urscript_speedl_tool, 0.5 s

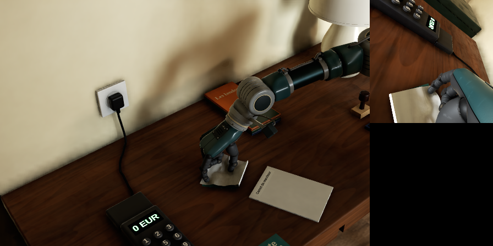R 37 843 862, -1 100 0, -92 -1 -38, 32, tips 15 12 124, 21 81 125, 5 36 70, -9 34 66, -19 34 60. Camera 1758, -3 62 78, 100 6 0

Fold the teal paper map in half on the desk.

speedl(in_tool([0.000, -0.001, 0.010, 0.00, 0.00, 0.00]), a=5)
rq_move(170)
set_thumb([0.000, 0.000, 0.000])
set_index([0.000, 0.000, 0.000])
set_middle([0.000, 0.000, 0.000])
set_ring([0.000, 0.000, 0.000])
set_little([0.000, 0.000, 0.000])
